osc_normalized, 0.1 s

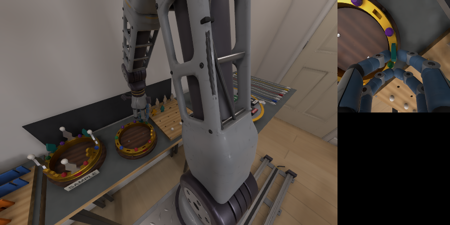R 740 -24 66, 1 0 -100, 70 -71 1, 6, tips 18 -10 147, 18 11 147, -18 7 146, -18 -7 146. Camera 301 139 487, 60 -46 -65, -61 -79 0

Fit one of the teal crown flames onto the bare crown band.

[0.000, 0.000, 0.019, 0.000, 0.000, 0.000, 0.90, 0.000, -0.010, 0.002, 0.000, 0.006, -0.003, 0.000, 0.000, 0.000, 0.000, 0.000, 0.000]
